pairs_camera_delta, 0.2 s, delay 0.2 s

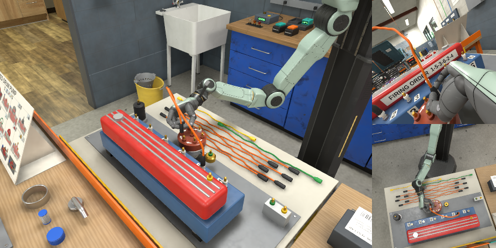R -19 23 1116, 4 87 -50, -100 1 -5, 2, tips 24 41 128, 24 70 131, 8 54 75, -14 51 67. Base. Camera 1618, -1 -81 -59

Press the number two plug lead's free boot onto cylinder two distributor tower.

position x=+1 y=-1 z=+0 rotation rx=+0.2 ry=+0.3 rz=-0.4 grip=+3 thumb thumb_x=+0 thumb_y=-2 thumb_z=+0 index index_x=+0 index_y=+1 index_z=+1 middle middle_x=+0 middle_y=+0 middle_z=-1 ring ring_x=+0 ring_y=+0 ring_z=+0 | base forward=+0 left=+0 turn_left=+0.0
